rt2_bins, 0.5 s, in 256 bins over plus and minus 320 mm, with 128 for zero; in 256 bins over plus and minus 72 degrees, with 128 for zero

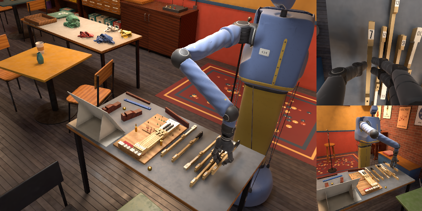R 723 -102 96, 0 0 -100, -21 -98 0, 6, tips 0 -15 176, 15 13 178, -15 13 178. Base. Camera 1999 87 1293, -75 -37 -55, -45 89 2

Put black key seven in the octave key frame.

0 128 95 132 128 128 128 255 128 128 128 128 128 128 128 128 128 128 128 128
